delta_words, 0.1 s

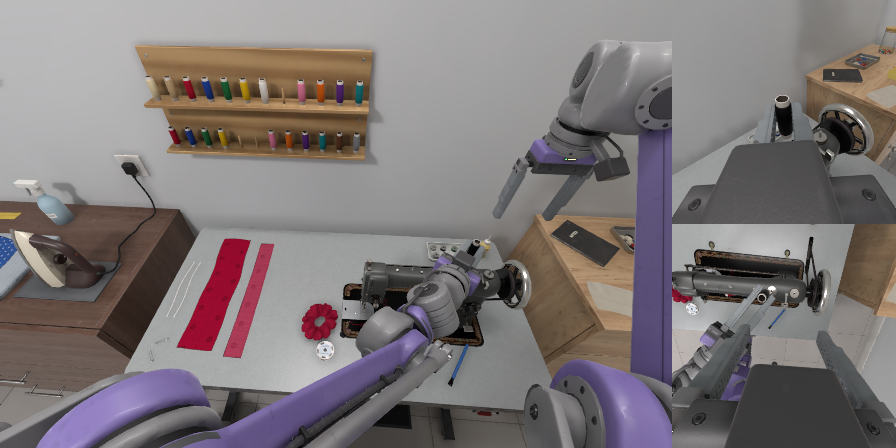R 348 362 381, 0 100 0, 100 0 -7, 80. L 309 493 402, 63 24 74, 76 0 -64, 17. Camera 795, 0 72 70, 100 0 0

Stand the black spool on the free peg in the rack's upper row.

R right 0 L left 32 up 19 away 18 ccw 3 close 17
